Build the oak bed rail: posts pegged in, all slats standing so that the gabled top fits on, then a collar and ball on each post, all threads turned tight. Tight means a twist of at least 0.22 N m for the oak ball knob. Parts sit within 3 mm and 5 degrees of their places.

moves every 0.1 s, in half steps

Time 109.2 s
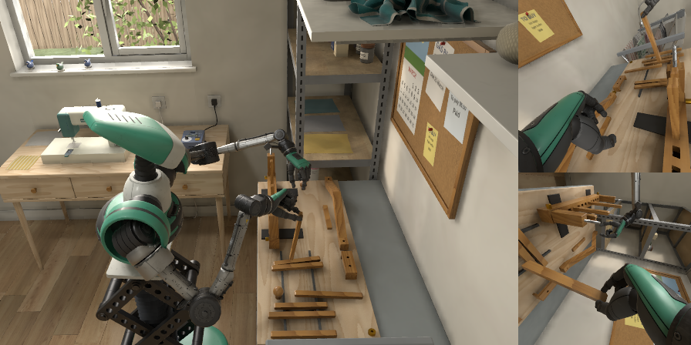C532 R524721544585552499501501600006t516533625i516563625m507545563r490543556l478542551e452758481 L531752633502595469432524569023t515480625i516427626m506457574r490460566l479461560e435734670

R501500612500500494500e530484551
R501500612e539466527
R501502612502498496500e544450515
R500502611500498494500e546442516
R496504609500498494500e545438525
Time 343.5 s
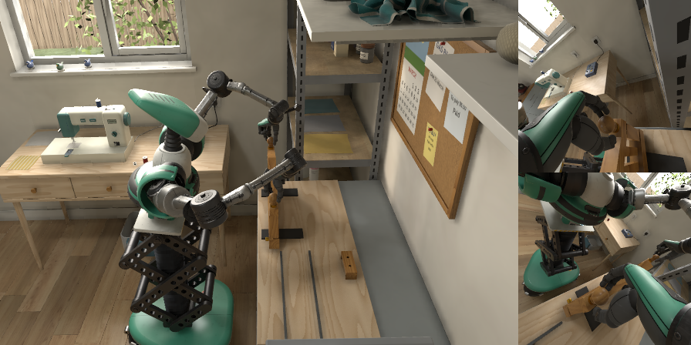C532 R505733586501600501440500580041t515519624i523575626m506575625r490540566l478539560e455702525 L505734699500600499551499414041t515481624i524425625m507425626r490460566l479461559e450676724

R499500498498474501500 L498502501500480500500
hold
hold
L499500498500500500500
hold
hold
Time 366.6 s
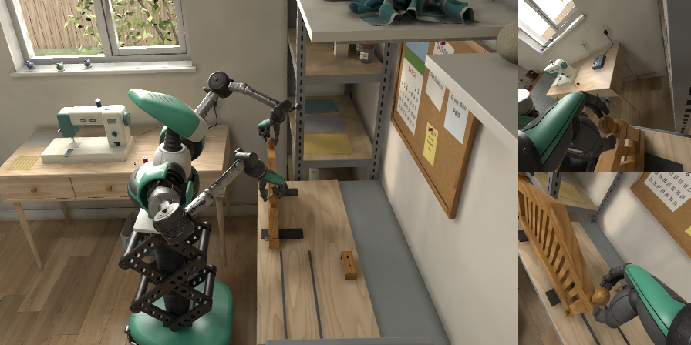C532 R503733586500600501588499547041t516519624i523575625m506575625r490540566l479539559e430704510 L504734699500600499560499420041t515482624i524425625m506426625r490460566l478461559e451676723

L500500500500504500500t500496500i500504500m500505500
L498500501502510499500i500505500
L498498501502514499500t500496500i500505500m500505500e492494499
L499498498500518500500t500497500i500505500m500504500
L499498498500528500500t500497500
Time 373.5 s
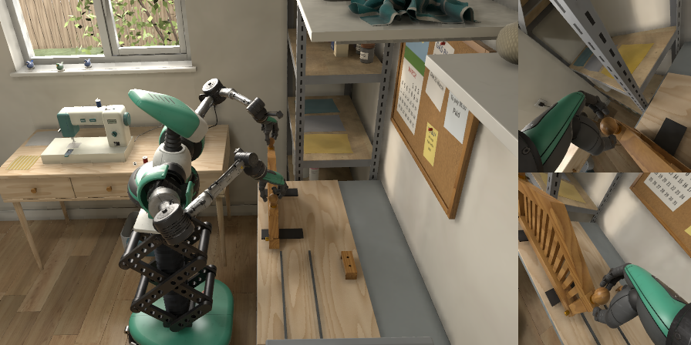C532 R503733586500600501588499547041t516519624i523575625m506575626r490540566l479539559e430704510 L504733700501600498464499407041t515481624i523425626m507425625r490460566l478461559e441692744

L502502496500400503500e543432427
L500502497501400502500e532434423
L499502498501404502500e524446427
L500500500500414500500e519460439
L500502500500434500500e515476459
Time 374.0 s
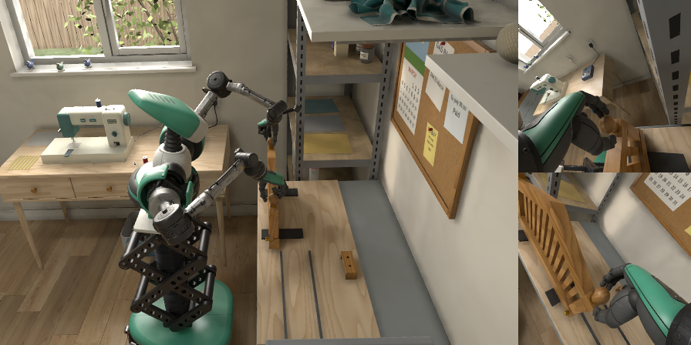C532 R503734586500600501588499547041t516519624i523575625m506575626r490540566l479539559e430704510 L504734699501600499547499412041t515481624i523425626m507425625r490460566l478461559e449677726

L498502501500456500500
L498502501498478501500e505496488
L500502500498492501500
hold
hold
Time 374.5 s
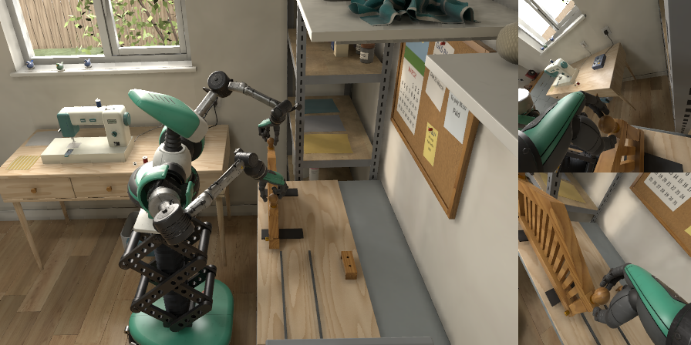C532 R503734586500600502588499547041t516519624i523575625m506575626r490540566l479539559e430704509 L504734699500600499560499420041t515481624i523425626m507425625r490460566l478461559e450676722

L498500501500506500500t500497500i500503500m500503500
L498502501500510500500t500495500i500506500m500505500
L498500501500514500500m500505500
L500498500500518500500t499496500i500505500m500505500
L500498500500528500500t499496500m500505500
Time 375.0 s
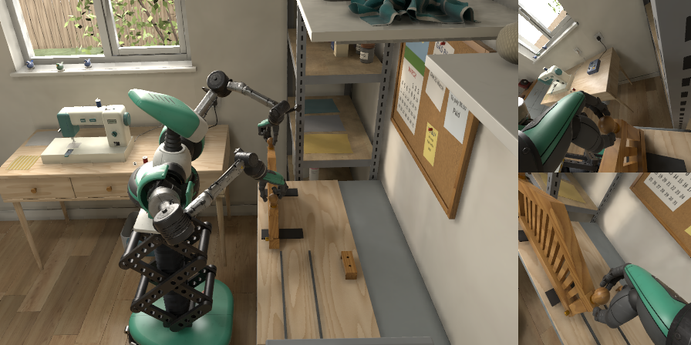C532 R503734586500600502588499547041t516519624i523575625m506575626r490540566l479539559e430704509 L504734699500600499550499413030t515476624i523431626m507431626r490460566l478461559e449676723

L500498500500538500500t500498499m500501499
L499500498499548498500t500494499i500504499m500503499r500500498l501500499
L499500498500554497500t500489497i500506498m500504498r500500497l501500497
L499498498502556499500t500488497m500505498
L499498498500556500500t500487497i499507498m500507498r500500497l501500497e480520538
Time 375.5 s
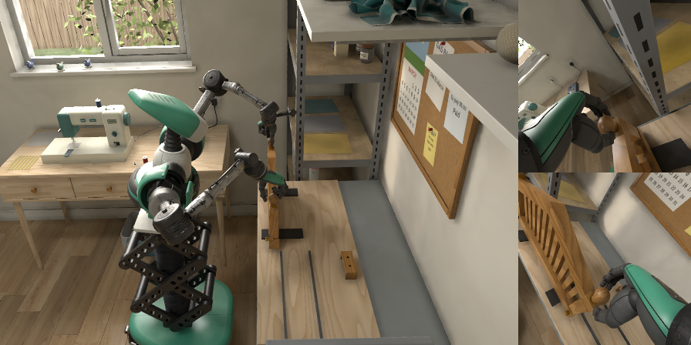C532 R503734586500600502588499547041t516519624i523575625m506575626r490540566l479539559e430704509 L504735699500600499505499400027t516474624i524433625m506432625r490460563l479461557e445676729

L499498498500556500500r500500497
L499498498500556500500t500489497l500499498e478530545
L499498498500556500500r500500497l500500498e479538547
L499498498499556498500e479546549
L499498498499556498500r500499497l500499498e476548546
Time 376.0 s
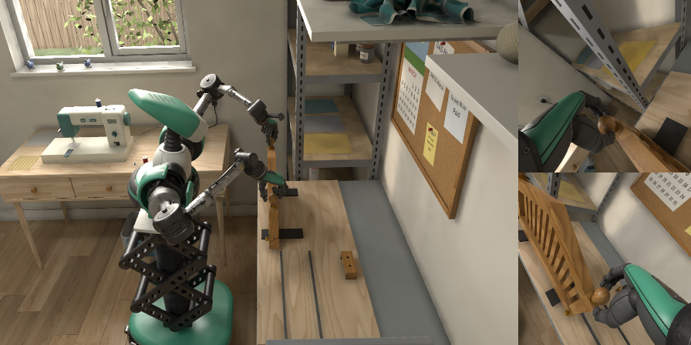C532 R503733586500600502588499547041t516519624i523575625m506575626r490540566l479539559e430704509 L504735699500600499454499411027t516474624i524433625m507432625r490460559l479460553e439686741

L497498500500556500500
L499498498500558500500e471550540
L499496498499558498500t499488498r500499498l500499499
L499498498499556498500
L499498498500556500500
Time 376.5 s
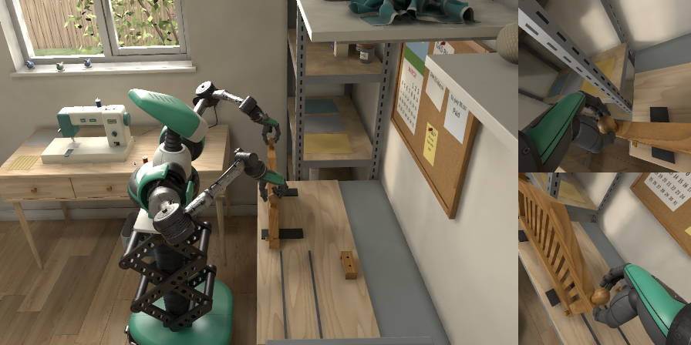C532 R503734586500600502588499547041t516519624i523575625m506575626r490540566l479539559e430704509 L504735699500600499416499446027t517474624i524433625m506432625r490459556l478458551e431698752

L499498498500556500500t498489497r499498499
L499498498499554498500e471548522
L500498500499542498500
L498498501502526499500
L500496500502520499500
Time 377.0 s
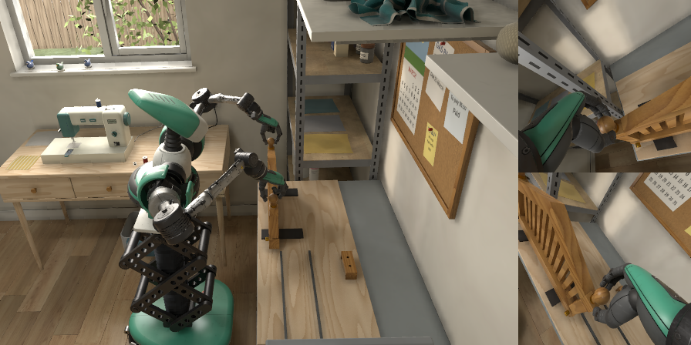C532 R503734586500600501588499547041t516519624i523575625m506575626r490540566l479539559e430704509 L504735699500600499402500480026t518474624i524433625m506433625r490457556l478458551e425708757

L500496500500518500500
L500496500497518500500t495489497
L498496501499518498500
L498496501500518500500
L500498500500496500500
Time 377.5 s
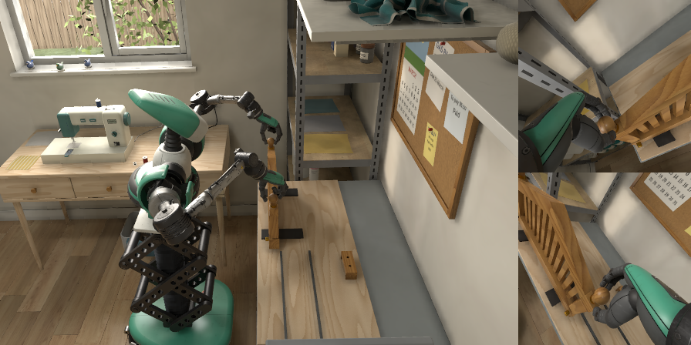C532 R503734586500600501588499547041t516519624i523575625m506575626r490540566l479539559e430704509 L504735699500600498400500495026t518474624i524434625m506433625r490457556l478458551e423711758

hold
hold
hold
hold
L496496501501498502500t497492498i500504499m500504498
L496492501501494502500t499498500i500501500m500501500
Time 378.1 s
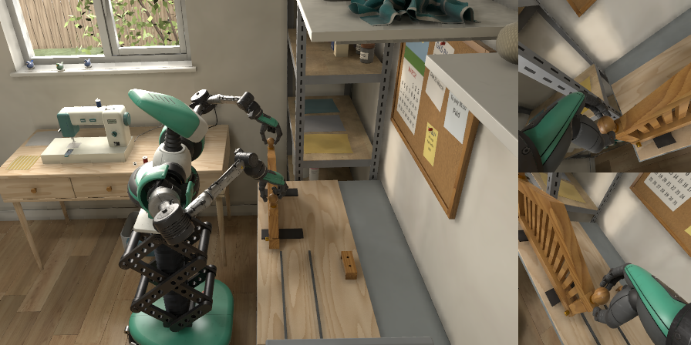C532 R503734586500600502588499547041t516519624i523575625m506575626r490540566l479539559e430704509 L504735699500600499401500488026t517474624i524434625m506432625r490457556l478458551e424710757

L498492501500488500500t500501500i500499500m500499500
L498494501500482500500t500501500i500499500m500499500
L498496501500468500500t500501500i499498500m500498500
L498498501500456500500t500502500i499498500
L500500500500460500500t500505500i499495500m500495500r500501502l500501501
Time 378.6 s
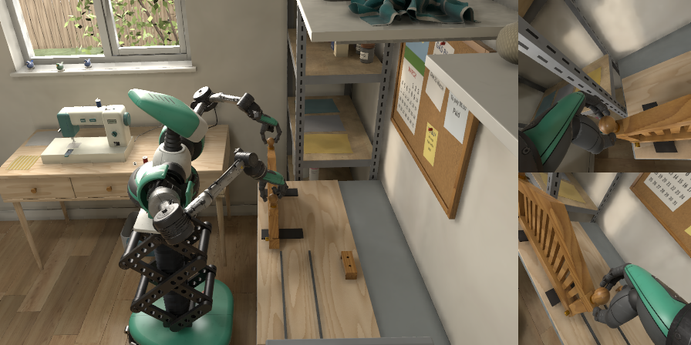C532 R503734586500600501588499547041t516519624i523575625m506575626r490540566l479539559e430704510 L504734699501600498408500462033t516478624i523429625m506429626r490457556l478458551e427706756

L500500497501472502500t499505500i500495500r500502504
L500500497501484502500t499502500i500495500r501503505l501502505
Li500498500r500501506l501501503
Ll500501503
Li500501500r500500504l500500502
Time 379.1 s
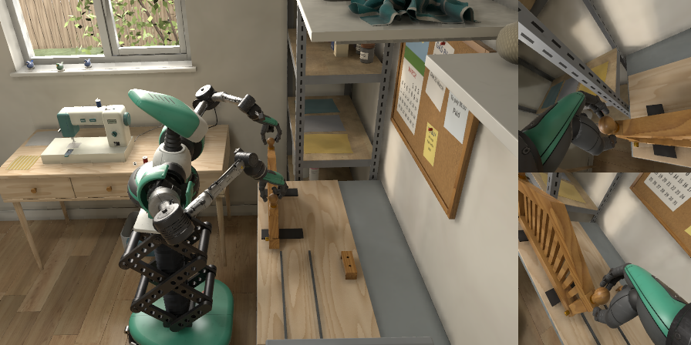C532 R503734586500600501588499547041t516519624i523575625m506575626r490540566l479539559e430704510 L504734699500600499412500453041t516481624i523424625m506425626r490459563l478461556e430703754

Lr500500502
Lr500500502l501500502
hold
Ll500500502
Rt499505500i500495500m500494500 L500500500t499494500i500506500m500507500l500500502
R502500499500502500500t499510500i500489500m500488500 L500502500500502500500t499489500i500511500m500512500
Rt500511500i500491500m500497500 L500502500500504500500t500494500i500507500m500506500
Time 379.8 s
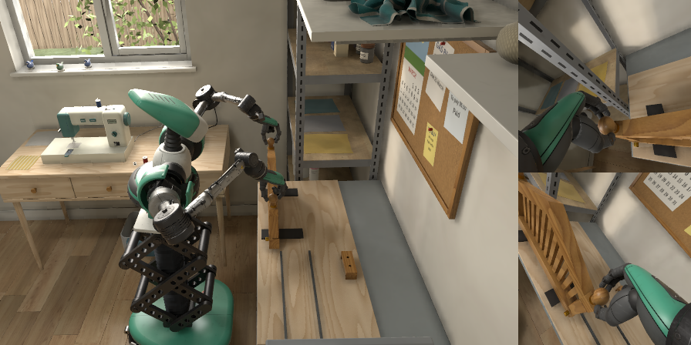C532 R504733586501600502589499546030t515525624i524570626m506570626r490540566l479539559e430704510 L504735699500600499411500454029t515476625i524432626m507432626r490460566l478461560e430703754

R499500498500504500500t500501500i500499500m500498499 L500500500500504500500t501488497i500505498m500505497r500500499l501500499
Rt502516495i499492497m499491496r500500498l500501499 L499500498500504500500t503471490i499510496m499511494r500500497l501500497
R499500498500504500500t504531487i498483494m499482492r500500497l501500497 L500498500499504498500t505458480i498518493m499519490
R499500498498508501500t505538482i497478492m499478490l501501497 L500496500499510498500r500500497l501500497
R497500500498516501500t505536484r500500497 L500496500500520500500t504460481i497520493m499521491r500500497l500500498
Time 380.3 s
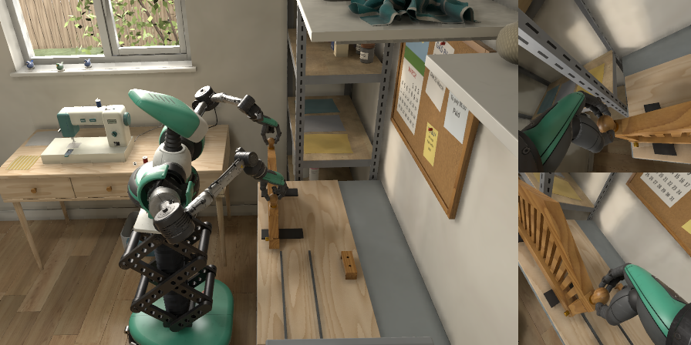C532 R504734586500600501591499542026t514529623i524570625m506570625r490540563l479539556e430703510 L504735699500600499408499460023t517471624i524434625m506432624r490460562l479461556e429705755

R497500500500522500500t505537483i497476492m499476490r500500497l501501498 L500494500500526500500l500500498
R497500500500524500500l500500498 L500494500499530498500r500500497l500500498
R497502500500526500500t507537482r500500497l500500498 L500496500499530498500t501461481i497521493l500499498
R497502500500526500500m501479491l500500498 L499496498500530500500r500499497l500499498
R496502498498522501500 L499496498500524500500
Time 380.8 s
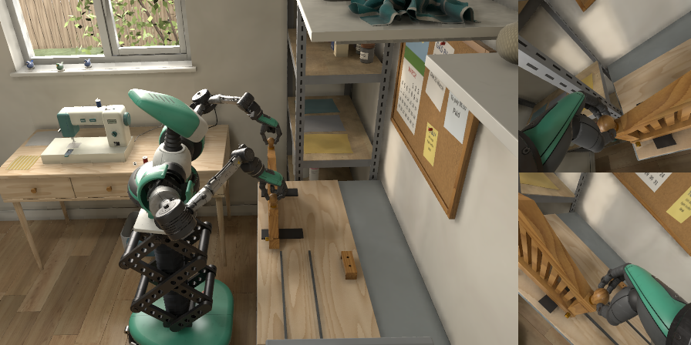C532 R504733586501600502598499521024t512529623i526568625m504568624r490540559l479540553e431701511 L504735699500600499401499485022t520471624i523433625m504434624r490459558l478460553e425710757

R497502500498516501500t509538482r500501498l500501498 L500496497500518500500t498461481r500499498l500499498
R497502500498512501500 L500496497500512500500
R497504500501510502500 L499496498499510498500
R497504500501508502500i495478492r500501499l500501499 L499496498499510498500t497461481r499499499l500499499
R497504500498508501500 L499496498500510500500
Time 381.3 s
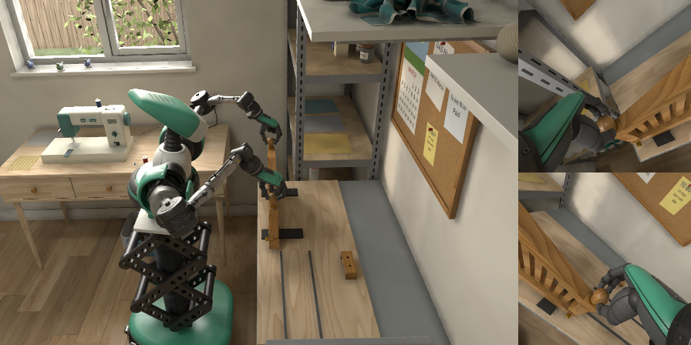C532 R504733586501600502599499511024t512529623i525568625m504568625r490541557l478541551e432700512 L504735699500600499400500495022t520471624i524434625m504434624r490458556l478458551e423712758

R497504500498510501500 L502496499500510500500t496461481r500499499
R497504500501510502500t510538481m501480492r499501499 L502496499500512500500
R497504500501510502500 L499496498500512500500t495461481r500499500
R497504500498510501500 L499496498500510500500
R496504501498510501500e501488504 L500496500499510498500
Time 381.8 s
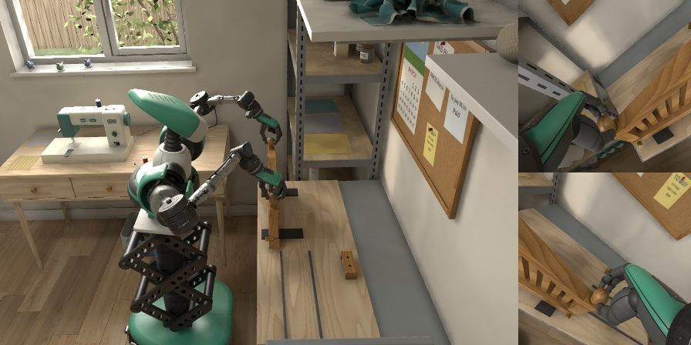C532 R504733586501600501600499503024t513529623i525568625m506568625r490542556l478542551e434698513 L504735699500600499400500503022t519471624i524434625m504434625r490457556l478458551e422713758

R496504501501510502500 L500496500499510498500t494462481
R497504500501510502500 L500496500500510500500
R497504500500508503500 L500496500500512500500
R500500500500500500500 L500500500500500500500
Rt511538481i495476491r500501500
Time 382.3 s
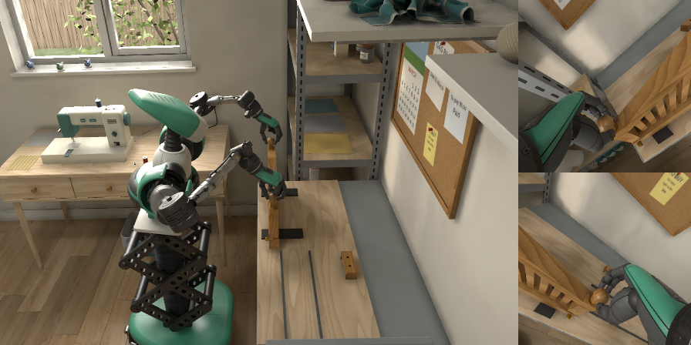C532 R504733586501600502600499499024t513529623i525568625m506568625r490542556l478542551e434697514 L504735699500600499400500507022t517471623i524434625m504434625r490457556l478458551e422714758

Lt494462481
hold
hold
hold
R496504501498512501500 L500496500t494467485i498517494m502518492
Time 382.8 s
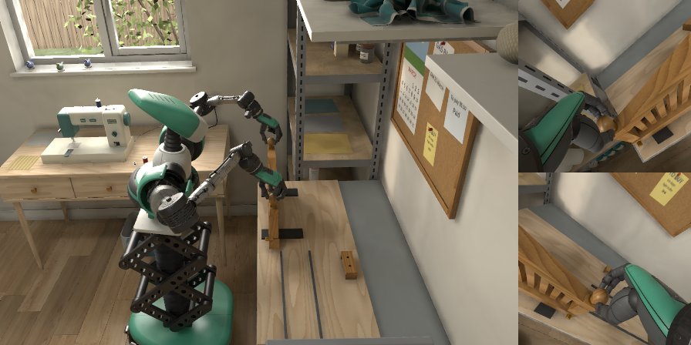C532 R504733586501600502600499498024t515529623i523568625m506567625r490543556l478542551e434697513 L504735699500600499400500506022t517471623i524434625m504433625r490457556l478458551e422713758

R494506502498524504500 L500494500t496485496i499507498m501508498
R495506504498530504500 Lt500501500i500499500m499500500
R495506504500530503500 L500494500m499499500
R495506504500530503500 Lt500500499i500498500m500498499
R497506503500530503500 Lt499500499i500498500m500498499
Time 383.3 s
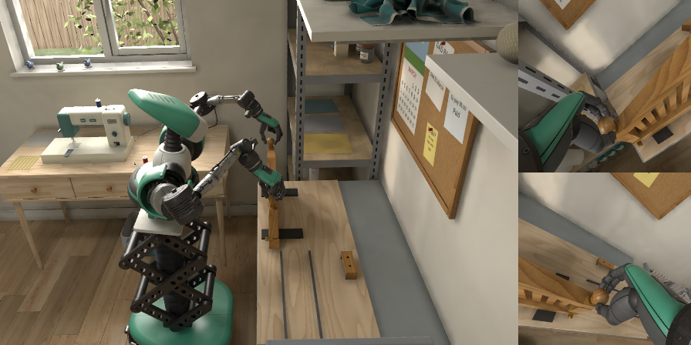C532 R503733586500600501596500473024t514529623i523568625m505568625r490543556l478542551e437692518 L504735699500600499400500507029t518476624i524432625m504431625r490457556l478458551e422713758

R497508503498530501500 Lt499502499i500495500m500496500
R498500501500496500500 L500500500t498506500i500493500m501493500r500502504l500500503
Lt497507500r500501504l501502505
R500500500 L499500498m502498500r500502507l501503506
Lt499501500l500501503
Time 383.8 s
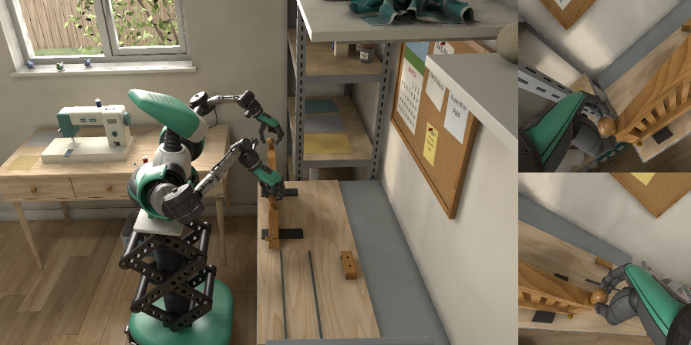C532 R503733586501600501596500472024t516529623i523568625m505567625r490543556l478542551e438692518 L504735699500600499400500507043t515483624i524425625m506425625r490459562l479460556e422713758

Lr500501505l500500502
Lr500500502l500500502
R497502503500506500500 Lr500500502l501501503
R495506507500512500500
R495506507500516503500
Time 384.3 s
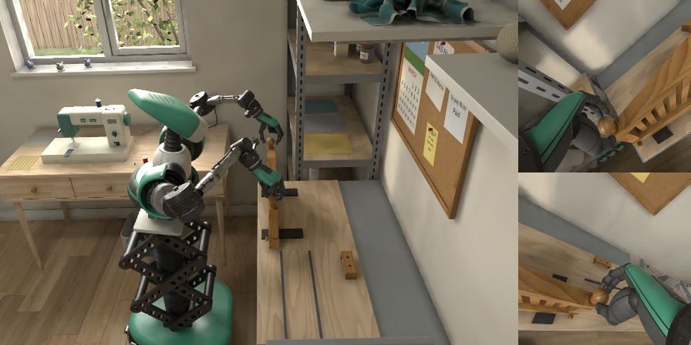C532 R503733586501600501595499467024t514529623i523568625m505567625r490543556l478542551e439691519 L504735699500600499400500507042t515482624i524425625m506425625r490460566l479461560e422713758

R497506505500516503500
R497506505500514503500
R498506504500514500500
R497506503501510502500
R497506503500506503500
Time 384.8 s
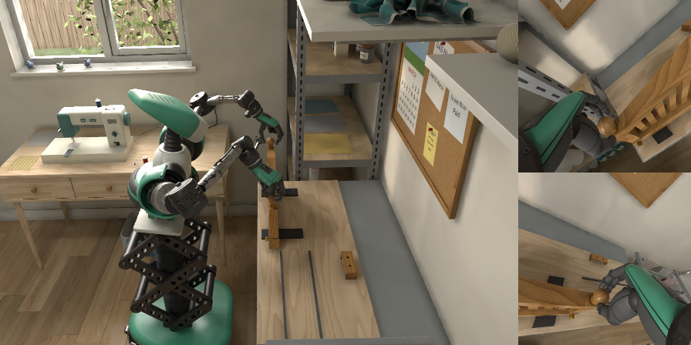C532 R503733587501600501591500458023t512530623i523568625m505568625r490543556l478542551e441689521 L504735699500600499400500507042t515482624i524425625m506425625r490460566l479461560e422713758

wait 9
Rt513538481i497477492
hold
hold
R500500500500500500500
hold
hold
R498500501t513538480
R500500500500500500500
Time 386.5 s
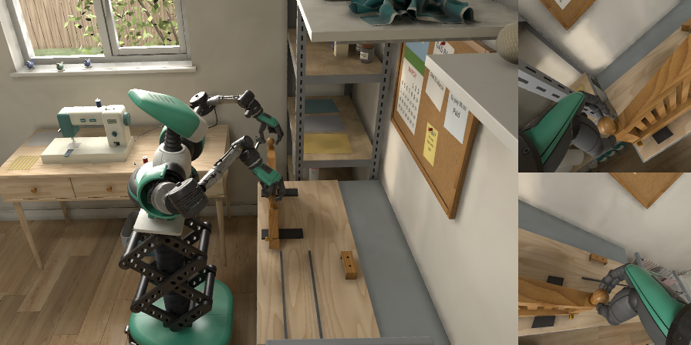C532 R503733587501600500591499459023t513529623i523568625m506568625r490543556l478542551e441689521 L504735699500600499400500507042t515482624i524425625m506425625r490460566l479461560e422713758

hold
hold
hold
R500500500500500500500
hold
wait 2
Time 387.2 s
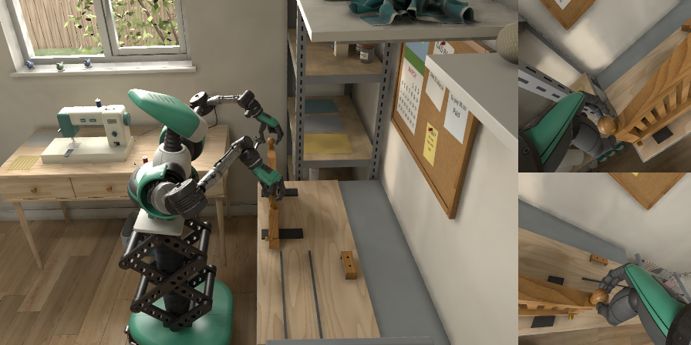C532 R504733587501600500592499460023t514530623i523568625m506568625r490543556l478542551e441689521 L504735699500600499400500507042t515482624i524425625m506425625r490460566l479461560e422713758

R497504503501504502500t511533485i497479493m500483494 L500492500t500502500i499498500m500497500
R495506504503506503500t505515496i499491498m500493498 L500480500
R495498504500506503500t500499500i500501500m499500500 L494462500
R495488504m500501500 L486446502500498500500i500499500
R493470504500498500500t501498500i499502500m500501500 L470432502500496500500
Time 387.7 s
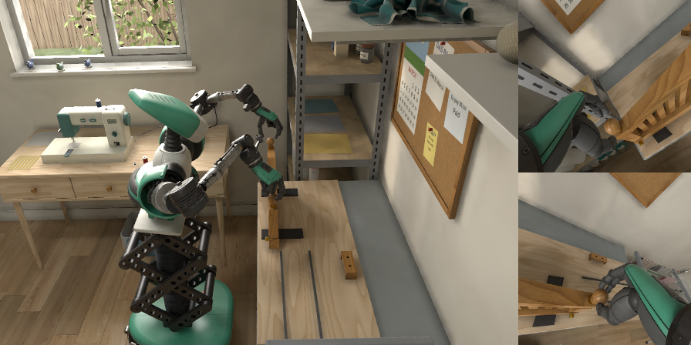C532 R503731587500600500591500458026t513529623i524570625m505570626r490543556l478542551e441689522 L502726699500600499400500506046t515484624i523423625m506422625r490460566l479461560e423711758

R488452502500492500500t500497500i500502500m500501499 L456422501500494500500
R477442498500484500500t500494500i500504500m500504499 L446422499500492500500
R469438498500476500500t501489501i500509500m500509500r500500503l500500503 L448430497500492500500
R462438498502468499500i500507500m501506500r500498506l501498505 L459448498501494502500
R459438498502464499500i500503500r500499504l500499503 L473466499501496502500
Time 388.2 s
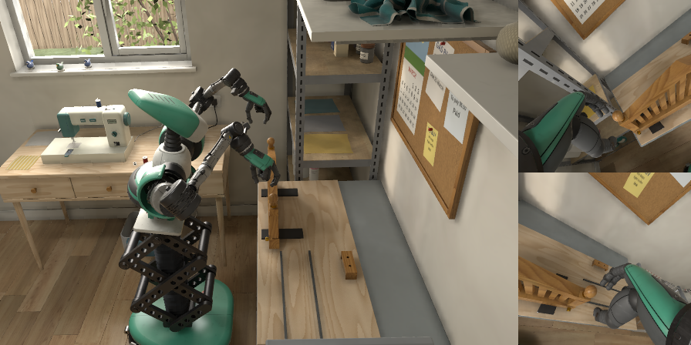C532 R495716587501600501597499478045t514518624i524578625m506577625r490542560l478540555e436689518 L489709699500600499400500500046t515484624i523423625m506422625r490460566l479461560e422706757

R459444498500464500500r500498505l501498505
R465450499500468500500 L497496500
R474464501500476500500r500498503
R484476500500484500500r500500502l500500502
R492488499r500500502
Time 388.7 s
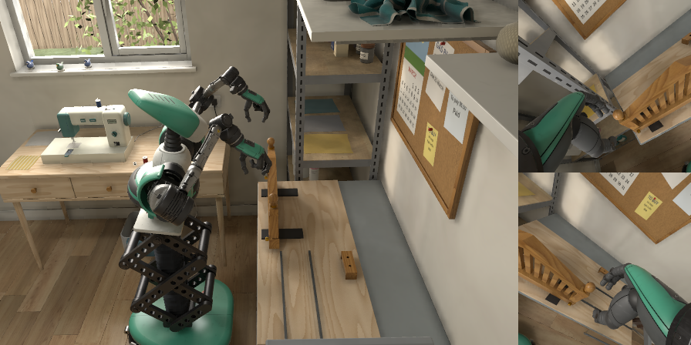C532 R488706587501600501600499500046t514517624i524577625m506577625r490540565l478539559e430691515 L488707699500600499400500500046t515484624i523423625m506422625r490460566l479461560e422706757

hold
hold
hold
hold
hold
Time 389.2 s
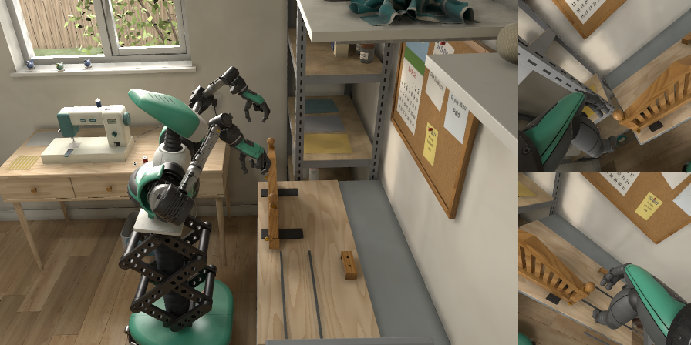C532 R488706587501600501600499500046t514517624i524577625m506577625r490540566l478539560e430691515 L488708699500600499400500500046t515484624i523423625m506422625r490460566l479461560e422706757

L500500500
hold
